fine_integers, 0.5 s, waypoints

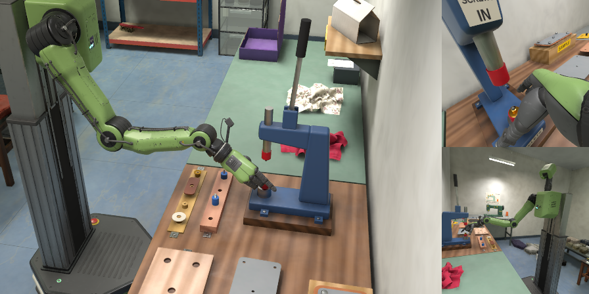R 731 -249 122, 59 42 -69, 57 -82 0, 69, tips 15 -12 123, 15 101 125, 6 43 74, -10 40 66. Base. Camera 839 -1522 1053, -16 83 -54, 98 19 0
73100,-24929,12172,-25651,-8103,-10922,6880,1530,-1163,12320,1508,10096,12521,647,4338,7433,-987,4012,6598,0,0,0

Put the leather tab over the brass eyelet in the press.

67578,-28013,12172,-26612,-7967,-9812,3528,1551,1281,11077,1613,7811,10808,648,4342,7453,-989,4012,6609,-8,0,-12
